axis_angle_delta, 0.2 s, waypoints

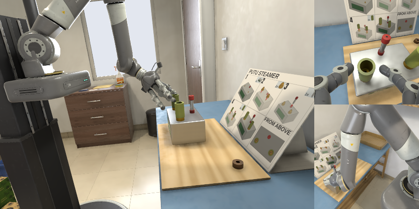R 543 191 971, 78 -11 -62, -13 -99 0, 55, tips 0 -40 176, 30 122 159, 0 38 178, -30 119 161. Base. Camera 612 -682 1179, -16 95 -26, 98 14 -11

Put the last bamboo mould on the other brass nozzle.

position: -1.3 0.1 2.6; gripper: 7.0; thumb: 0.0 -0.8 0.0; index: 0.0 0.3 -0.3; middle: 0.0 0.8 0.0; ring: 0.0 0.5 -0.5
base: 0.0 0.0 0.0
